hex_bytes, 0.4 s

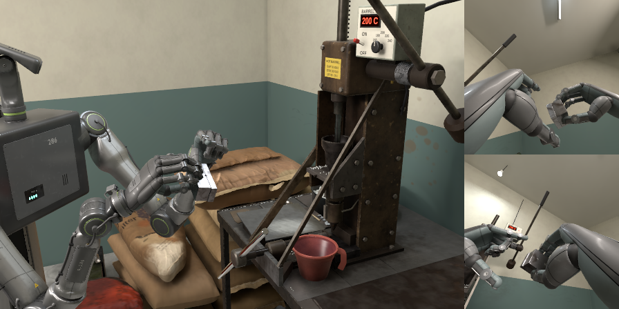R -103 359 981, 92 18 34, 26 -95 -20, 34, tips 18 26 148, 25 77 149, 5 77 149, -15 76 144, -32 74 129. L -83 350 1055, 7 21 -97, -26 95 19, 79, tips 18 11 147, 18 -119 149, 7 -52 89, -12 -48 79, -25 -46 71. Camera 817, -1 30 95, 100 3 0

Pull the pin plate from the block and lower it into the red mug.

800800800800800800D6780080080080080080080080080080080080080080080080C83B9A28067A480581380374E803804881807800800800800800800800800800
